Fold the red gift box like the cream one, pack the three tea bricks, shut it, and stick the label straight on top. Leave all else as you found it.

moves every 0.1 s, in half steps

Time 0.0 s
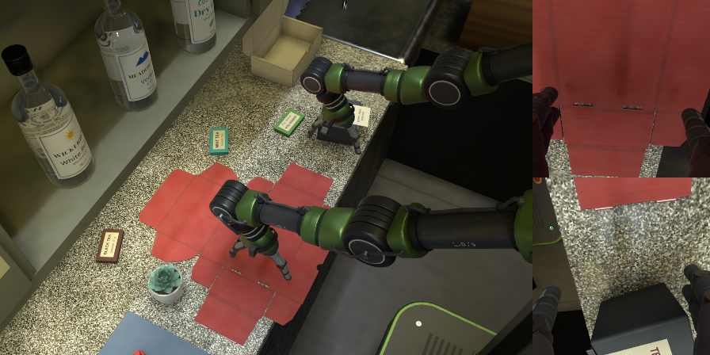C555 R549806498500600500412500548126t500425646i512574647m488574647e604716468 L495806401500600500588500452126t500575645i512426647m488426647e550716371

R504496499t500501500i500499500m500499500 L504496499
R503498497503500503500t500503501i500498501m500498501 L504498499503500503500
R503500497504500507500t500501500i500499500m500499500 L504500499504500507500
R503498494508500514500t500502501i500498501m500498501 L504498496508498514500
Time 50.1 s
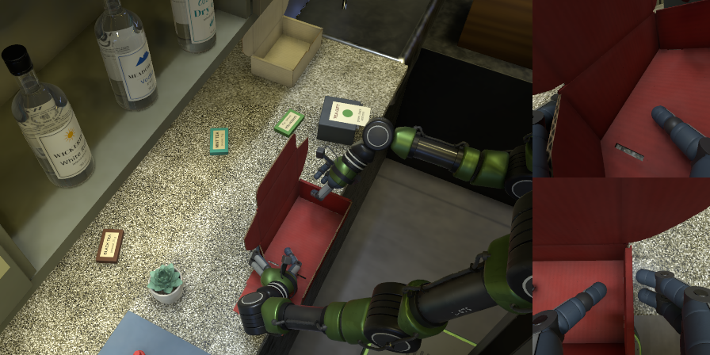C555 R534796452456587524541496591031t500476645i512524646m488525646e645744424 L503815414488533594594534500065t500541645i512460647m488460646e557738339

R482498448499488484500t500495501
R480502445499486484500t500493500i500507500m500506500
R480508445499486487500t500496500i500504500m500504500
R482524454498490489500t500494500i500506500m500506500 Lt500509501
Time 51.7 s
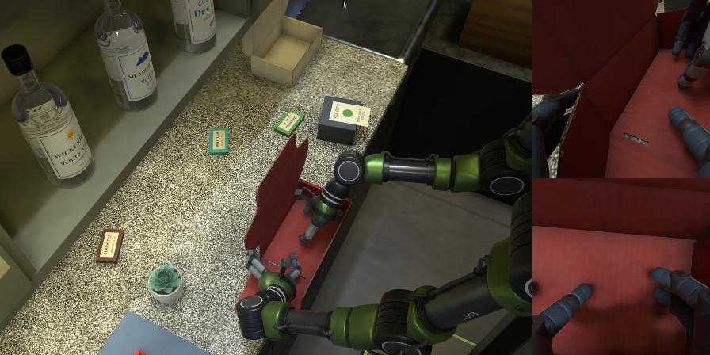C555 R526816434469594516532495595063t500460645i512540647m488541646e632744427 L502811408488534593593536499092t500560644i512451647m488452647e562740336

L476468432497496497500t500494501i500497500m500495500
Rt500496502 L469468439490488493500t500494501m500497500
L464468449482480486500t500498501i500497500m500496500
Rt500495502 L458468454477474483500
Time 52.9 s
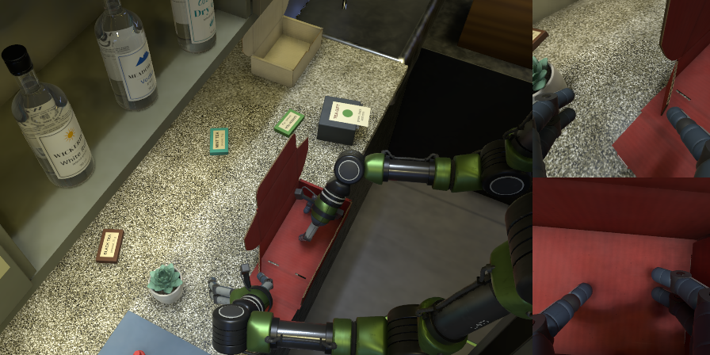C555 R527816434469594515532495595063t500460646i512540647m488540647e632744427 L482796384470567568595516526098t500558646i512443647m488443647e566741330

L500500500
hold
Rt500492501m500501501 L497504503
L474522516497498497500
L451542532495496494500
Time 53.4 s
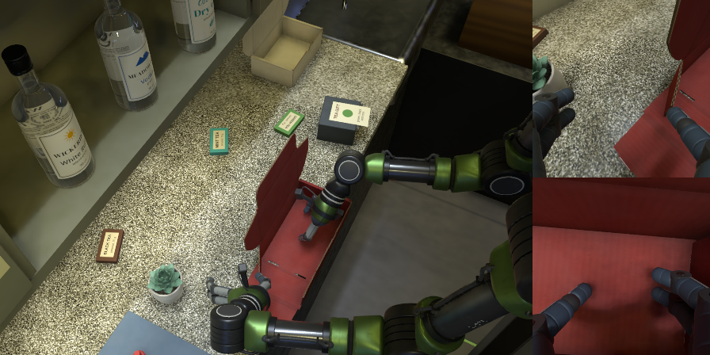C555 R527816434469594515532495595063t500460646i512540647m488539647e632744427 L479798385470568567595515527099t500559646i512443647m488443647e564741331

Rt500492500 L447556552493494493500
Rm500502500 L462556559490492493500
L498542542492488494500
Rt500491500 L532524517492486494500
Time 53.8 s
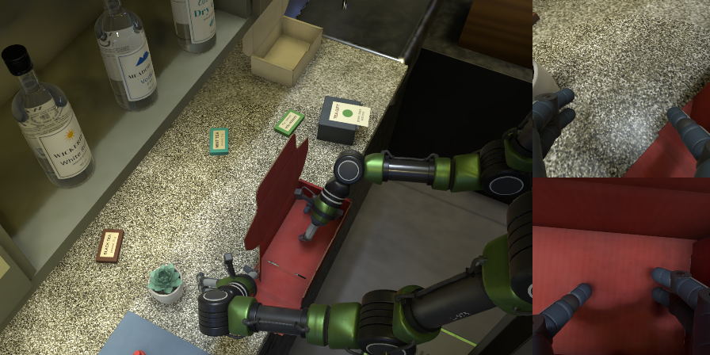C555 R526816434469594515532495595063t500460645i512540647m488540646e632744427 L474807393470572562594512532099t500559646i512443647m488443647e553737335

Rt500491501 L557510494493484495500
Rm500502501 L567502484492482497500
Rt500491501 L571502495490474495500
Rm500503501 L573500512492466494500
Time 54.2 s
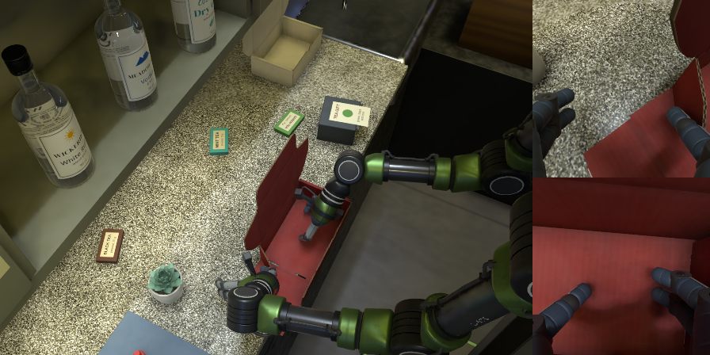C555 R527816434469594515532495595063t500459645i512540647m488540646e632744427 L486808392464577553589511544099t500558646i512443647m488443647e568742333

L571500527495462494500
L563500540496460496500
Rt500490501 L550500552497460497500
L531500561500462500500
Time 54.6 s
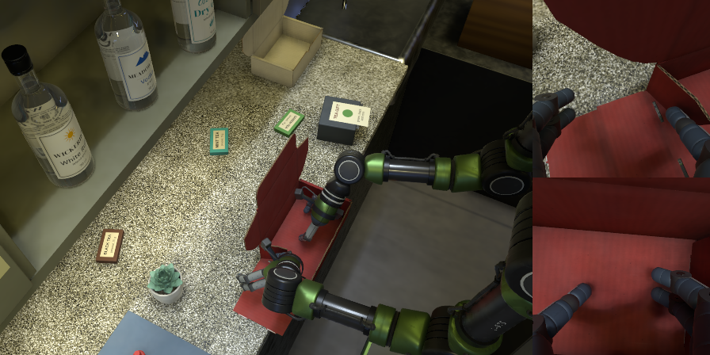C555 R527816434469594515532495595063t500459645i512540647m488539646e632744427 L496808399454579541576511564098t500557646i512443647m488443647e584744330

Rm500504501 L509500565501472501500
L489500562501484501500t500502499
Rt500490501 L484502542
L492498515
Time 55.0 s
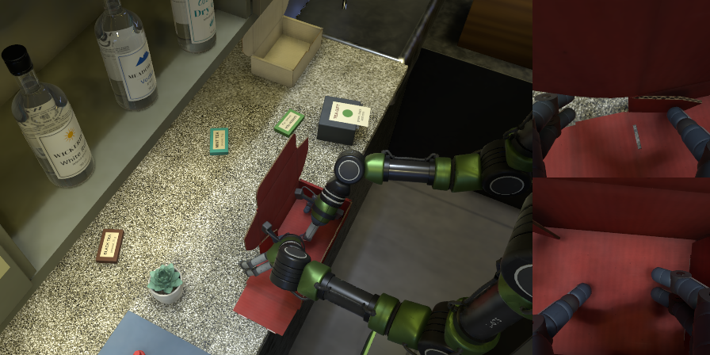C555 R527816435469594515532495595063t500459645i512540647m488539646e632744427 L496808408450579536569511572099t500559645i512443647m488443647e583744332

Rm500505501 L507472475500500497500
L518442440499500496500
L523428419496502493500
L525432412492504491500
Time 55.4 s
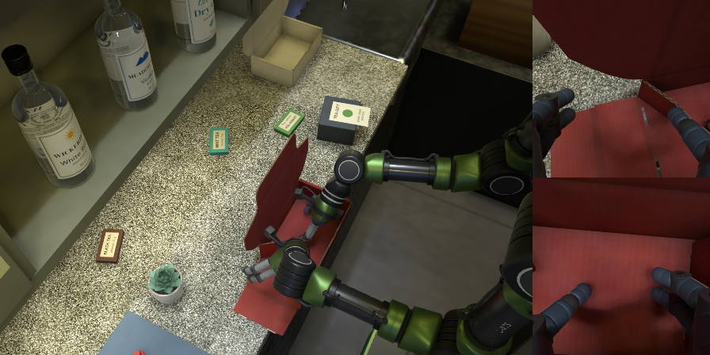C555 R527816434469594515532495595063t500459645i512540647m488539646e632744427 L499798398453581535570510571100t500559645i512443647m488443647e589744328

Rm500506501 L538456405492508491500t500499501
Rt500489501 L555482400492512491500
L568498397492516491500
L569508398492516491500
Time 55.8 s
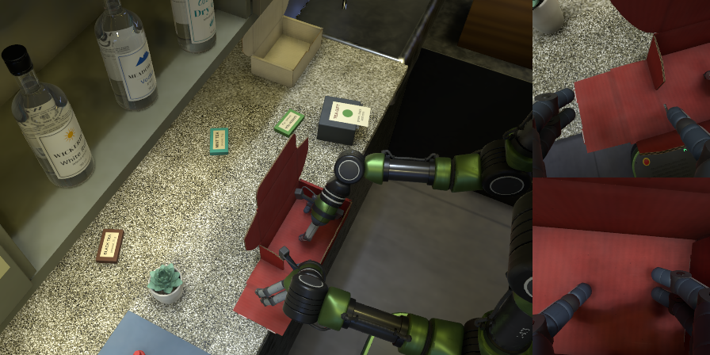C555 R527816434469594515532495595064t500459646i512540647m488540647e632744427 L509794381460585535575509565099t500559646i512443647m488443647e599744324

Rm500506501 L557532418493514493500
L538558444
L507572475496502496500
L480570499497496497500
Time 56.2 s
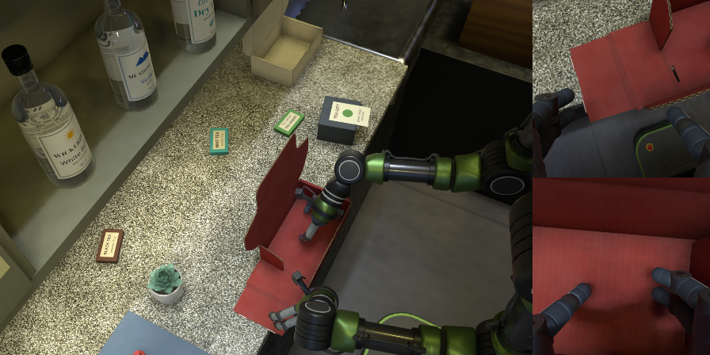C555 R527816435469594515532495595064t500459646i512540647m488540647e632744427 L515804371464587534578509562099t500559646i512443647m488443647e605743324

L458546525495486494500
L450520543493478493500
Rt500489500 L458502558491472487500
L476498563487468482500
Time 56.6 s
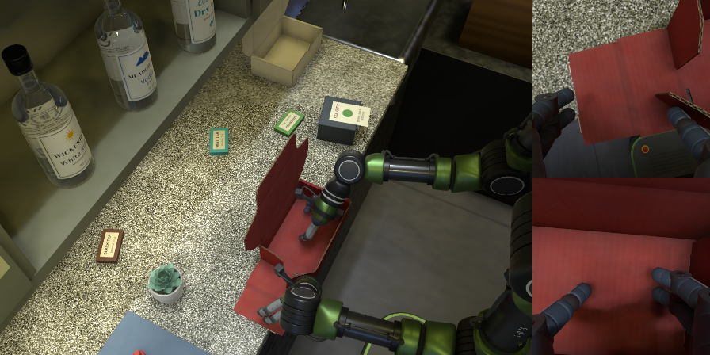C555 R527816434469594515532495595064t500459646i512540647m488540647e632744427 L507808379465590525570507571099t500559646i512443647m488443647e596744325

L497498565484470477500
L516500564484478474500t500500499
L533502562486486472500
Rm500506500 L546502556486494472500
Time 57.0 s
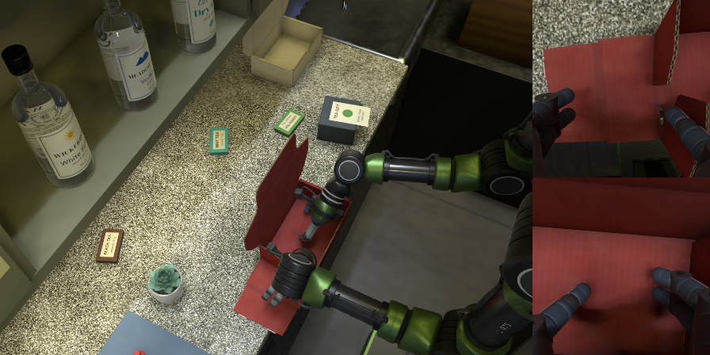C555 R527816434469594515532495595064t500458646i512540647m488540647e632744427 L511808390478597512561504579097t500557645i512443647m488443647e588744328

L559504544487498477500
L561504528491500481500t500502500
L546504515
Rm500504500 L517498504500500497500t500502500
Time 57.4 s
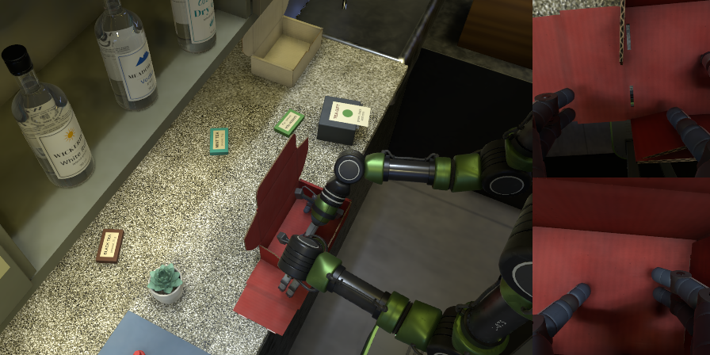C555 R527816435469594515532495595065t500458645i512540647m488541646e632744427 L520809395487599507561503579099t500559645i512443647m488443647e587744329

L476474492507500510500
L447448481513500523500
L441430468518500532500
Rm500503501 L449428457520500536500
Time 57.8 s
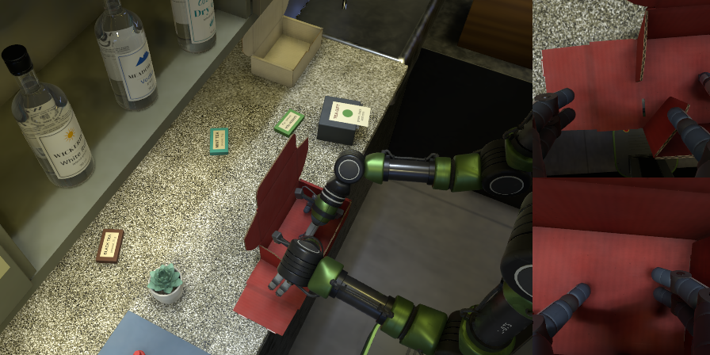C555 R527816435469594515532496595066t500458645i512540647m488542646e632744427 L512800392474595515560505580099t500559645i512443647m488443647e590744327

L460450439521498538500t500499500
Rm500502501 L467480422523496536500
L470508408524492535500
L472522401525490534500
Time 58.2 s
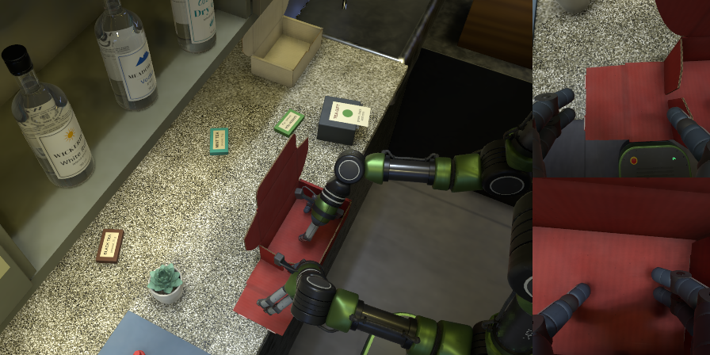C555 R527816435469594515532495595066t500458645i512540647m488542647e632744427 L506796378453584527557506582099t500559645i512443647m488443647e602744323

Rm500501501 L473528397527490535500
L473532397525490536500
L475534398524490535500
Rt500491501 L476536403524490535500
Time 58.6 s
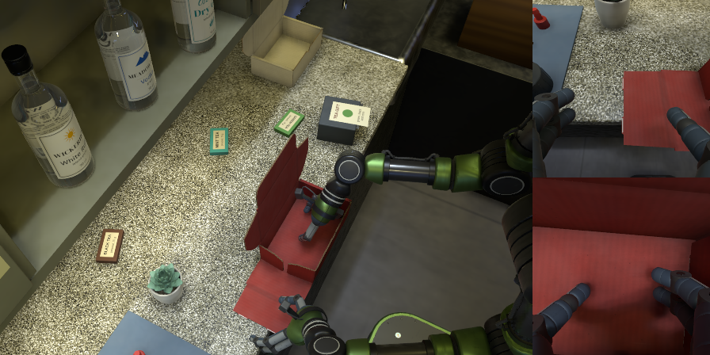C555 R527816435469594515532495595066t500458645i512540647m488541647e632744427 L501801359435567536551503586099t500559645i512443647m488443647e611742328

Rm500501501 L482542413523488536500
Rm500500501 L491548422520486536500
L497556432517482536500
Rt500491500 L501556442516482535500
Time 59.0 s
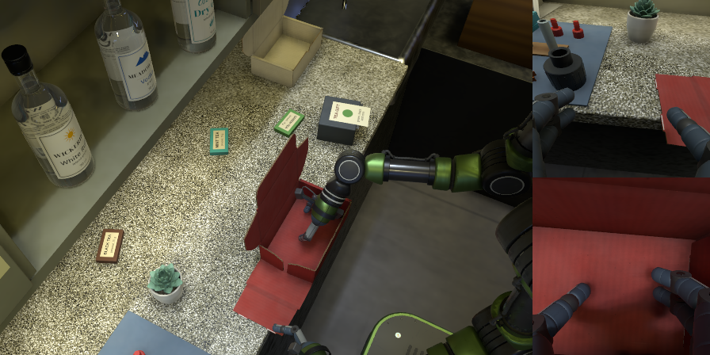C555 R527816435469594515532495595065t500458646i512540647m488541647e632744427 L499809345419545537542502591099t500559645i512443647m488443647e609742334

L503540462509488524500
L501520480
Rm500499500 L499506496500498503500
hold
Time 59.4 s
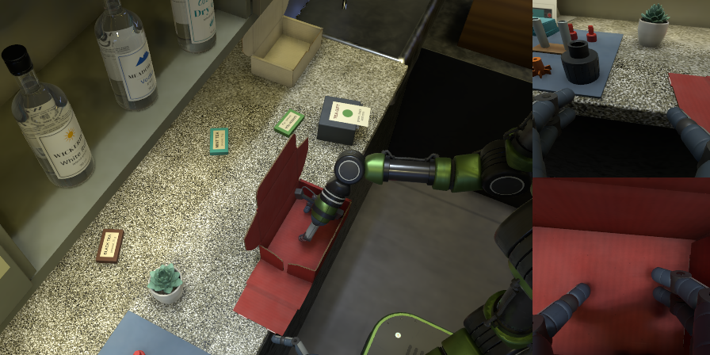C555 R527816435469594516532495595066t500458645i512540647m488541647e632744427 L499813341414537535538503592099t500559645i512443647m488443647e605743334

L499500501
Rt500492501
hold
Rm500498500
L497502500
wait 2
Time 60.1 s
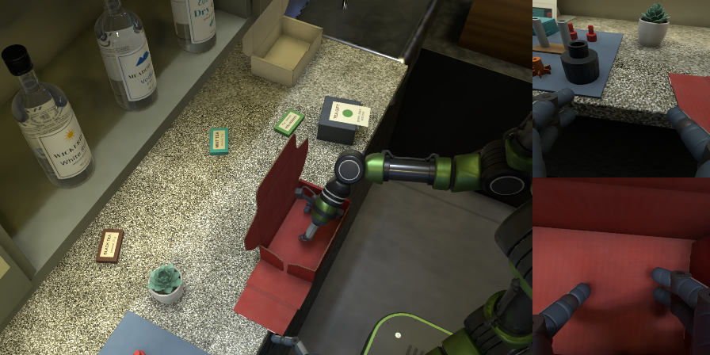C555 R527816435469594515532495595066t500458646i512540647m488542647e632744427 L499813342414537535538503592099t500559645i512443647m488443647e606743334

Rm500497500
Rt500493500
hold
L497526500503500503500
Rt500493501m500496501 L497570500502500509500
L504588516505500512500
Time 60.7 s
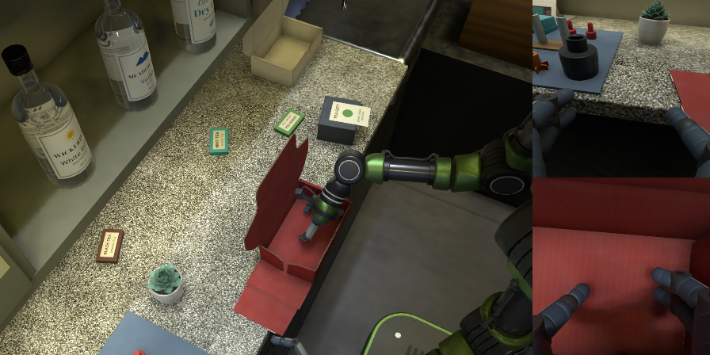C555 R527816435469594515532495595066t500458645i512540647m488541646e632744427 L499818342413535535538503592099t500559645i512443647m488443647e602744333

Rt500494501 L512572540
L520538563501500504500
L525512578
Rm500495500 L523482569499504499500
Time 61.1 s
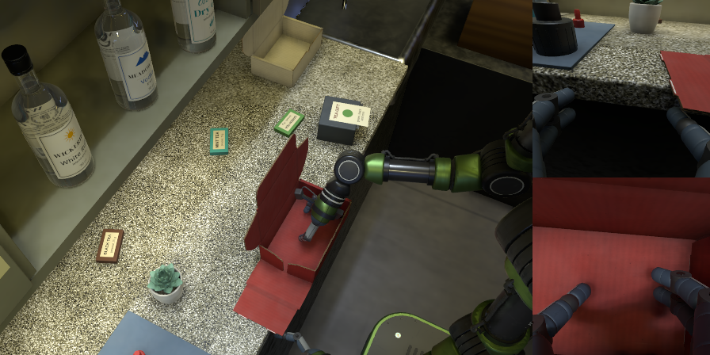C555 R527816435469594515532495595065t500458645i512540647m488542647e632744427 L502827351412531535538503592099t500559645i512443647m488443647e599744330

L514454544499508496500
Rm500495500 L500434524498514491500
Rm500495500 L494428520495520486500
Rt500494501 L489430524495526480500
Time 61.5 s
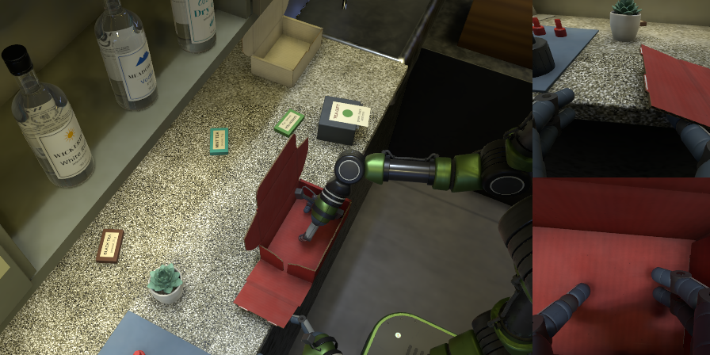C555 R527816435469594515532495595066t500458645i512540647m488541647e632744427 L503817358416536541545503589098t500558645i512443647m488443647e608743330

Rm500494500 L486436526492530477500
L479440533490530474500
L469446540483526472500
Rt500495501 L461448546480520472500t500501501
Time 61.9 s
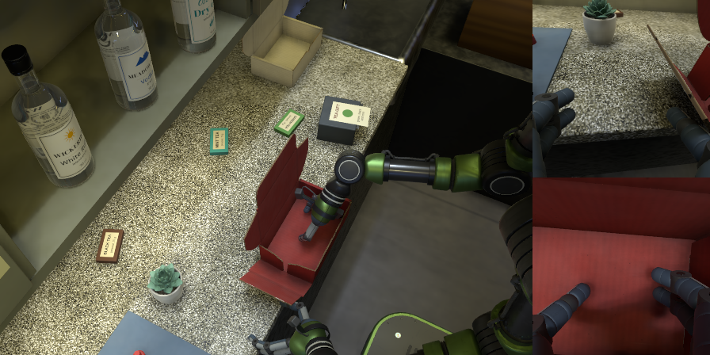C555 R527816435469594515532495595065t500458646i512540647m488541647e632744427 L500806364431551552560501580098t500558645i512443647m488443647e606743329

L460452551480516472500
Rm500493500 L466454558481512477500
L477460567484510479500
L490464572487508482500
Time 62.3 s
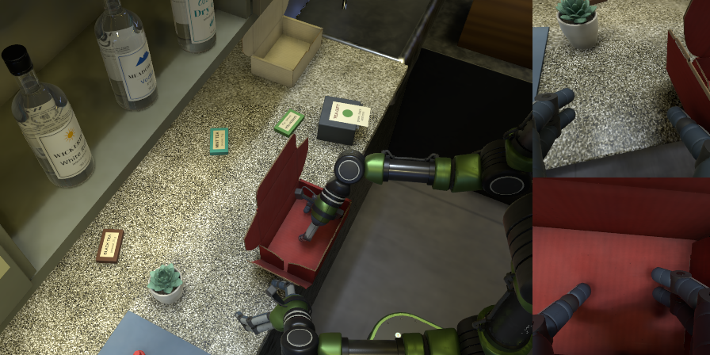C555 R526816435469594515532495595065t500458646i512540647m488541647e632744427 L495798374445567550567500574099t500559646i512443647m488443647e598744327

L495468575486506485500
L501474575488508487500t500500499
L508482574489510488500t500499499
L514492569491512490500t500500499
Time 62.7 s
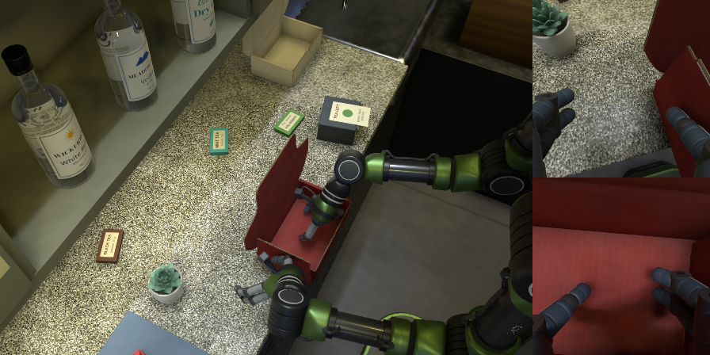C555 R527816435469594515532495595065t500458646i512540647m488541647e632744427 L495793388453575547571500571098t500558646i512443647m488443647e591744327

L517500560491512490500
L516506553491512490500
Rm500493500 L515512549489512488500t500502500
L514520544486510488500t500505500
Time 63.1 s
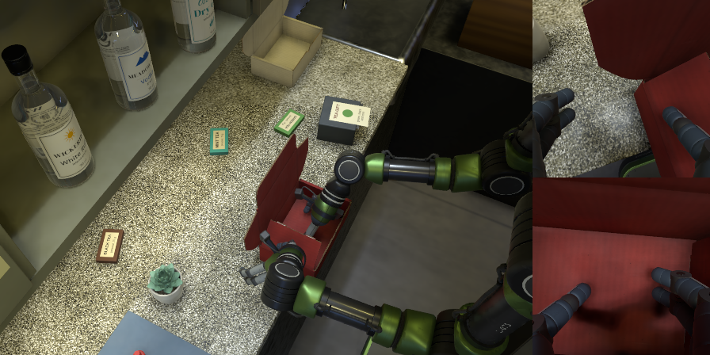C555 R526816434469594515532495595064t500459646i512540647m488540647e632744427 L498794397462581545576500565093t500553646i512443647m488443647e586744329

Rm500493499 L513530537481506485500t500507499
L513532526479498484500t500506499i500501500m500501500
L514532512482484484500t500505499
Rm500498500 L515528502486474488500t500498500i500502500
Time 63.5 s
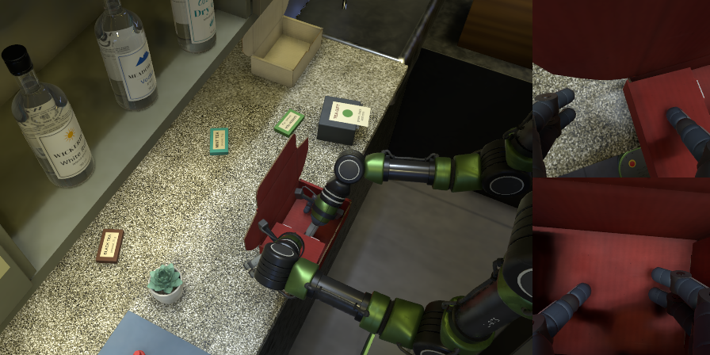C555 R526816435469594515532496595062t500458646i512540647m488536646e632744427 L501799403470589535576500566098t500558645i512443647m488443647e581744332

L514522498492472491500t500486501i500509501m500508501
Rm500500501 L514522498494474497500t500476501i500516501m500516501
Rt500495500m500501501 L511520500497476500500t500465496i500526499m500527499
L507514502501480504500i500522498m500522498
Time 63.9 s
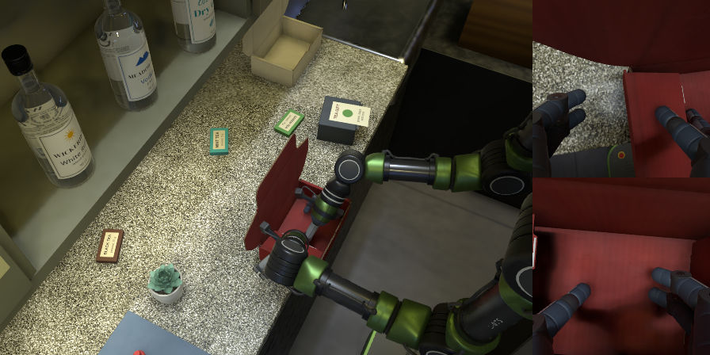C555 R527816435468594515532496595063t500458646i512540647m488536646e632744427 L503802403469591527564499577065t500541646i512459647m488459647e584744331

Rm500502501 L503514500502484509500t500508500i500494499m500494499
Rm500504501 L497516500505486512500t500516501i500488500m500488500
Rm500505501 L494516503508488514500t500519501
Rm500505501 L494516505508488514500t500507500i500499500m500499500
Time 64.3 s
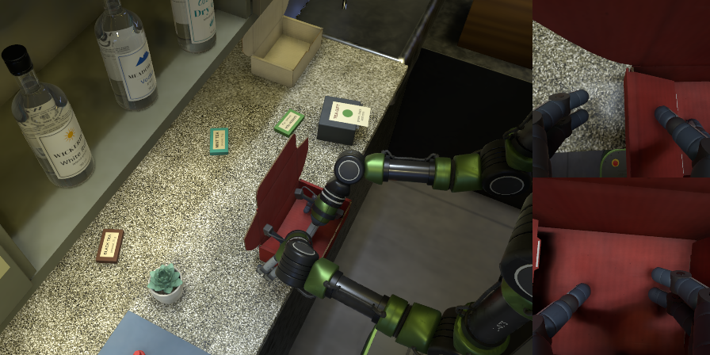C555 R526816434469594515532495595062t500459645i512540647m488537646e632744427 L504804403461588527556499583073t500547645i512457647m488457647e588744329

Rt500495501m500506501 L495514507508490514500t500501500
L495512507507490510500t500497500
Rm500506502 L498512504505492509500t500493500i500504500m500504500
Rm500507502 L498512504504492507500t500492501i500504500m500504500
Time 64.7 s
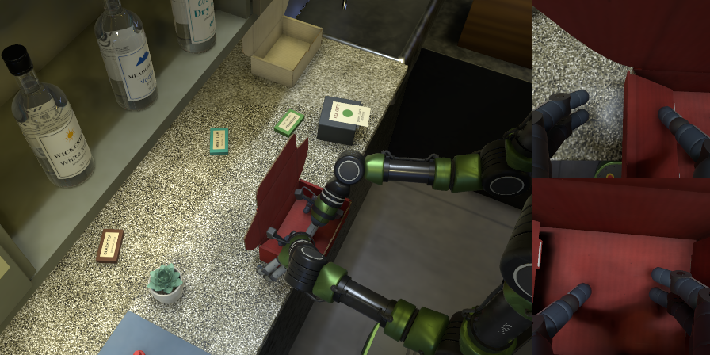C555 R526816434469594515532495595062t500459645i512540647m488537646e632744427 L503806404454584528551499586072t500548645i512458647m488458647e591744327

Rm500508502 L501512504503492506500t500492501i500504500m500504500
Rt500494501 L498512504501492504500t500493500i500504500m500504500
Rm500509501 L497514506500496506500t500494499i500504499m500505499
Rm500510501 L497516506t500494499i500504499
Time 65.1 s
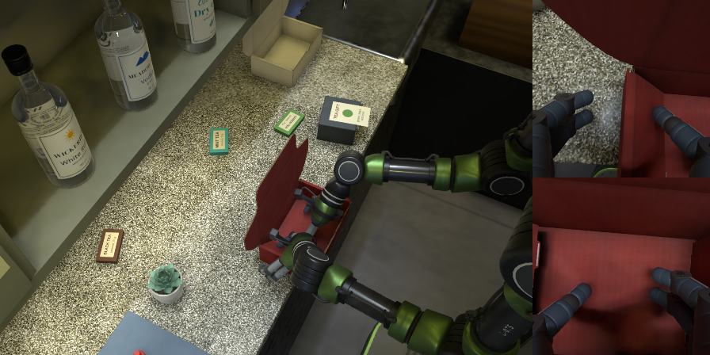C555 R526816434469594516532495595062t500459645i512540647m488537647e632744427 L503808405450582527548500588061t500541645i512463646m488463647e592744326

L495516507497502506500t500494500i500505500m500505500
Rm500510501 L494518505497504506500t500494500i500505500m500504500
Rt500493501m500510501 L496522504494506505500t500495500i500504500m500504500
Rm500511501 L497528503493506507500t500494500i500504500m500504500
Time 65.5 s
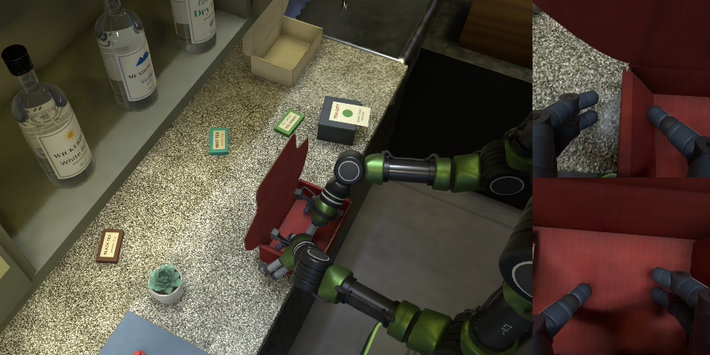C555 R526816434469594516532495595063t500459645i512540647m488539647e632744427 L503810406448581527550503587050t500536645i512469646m488468646e591744327

L500534503491508508500i500504500m500504500
L500530503491508508500t500494500i500504500m500504500
Lt500494499i500505499m500505499
Rt500493501 Lt500493499i500506499m500506499
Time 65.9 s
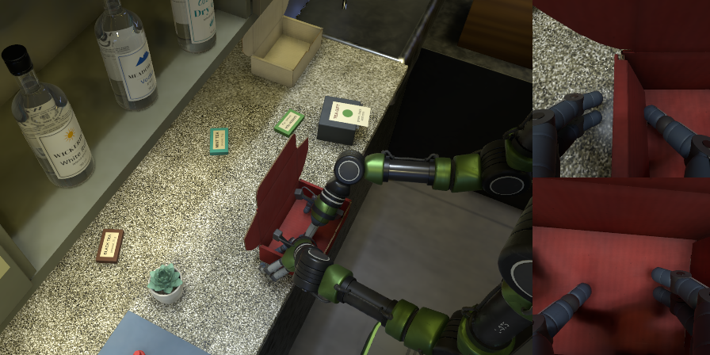C555 R526816434469594516532495595065t500459645i512540647m488542647e632744427 L503815407445580526553509584042t500532645i512473646m488473646e590744328

Lt500492499i500506499m500506499
Rt500493501m500507500 L499504499t500491499i500505500m500505500
Lt500490498i500505499m500505499
Rm500505500 Lt500490498m500504499
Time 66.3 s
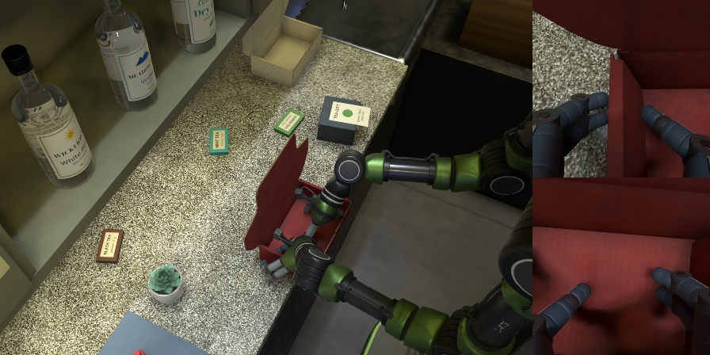C555 R527816435469594515532495595067t500458646i512540647m488544647e632744427 L503815407445580526553509584032t500529644i512480645m488479645e590744328

Rt500497501i500499500 Lt500488497i500505499m500505499
Rt500504500i500496500m500497500 Lt500487497i500505499m500505499
Rt500509499i500493500m500493500 Lt500487497
Rt500512498i500492499m500491499 Lt500486497i500503500m500503500
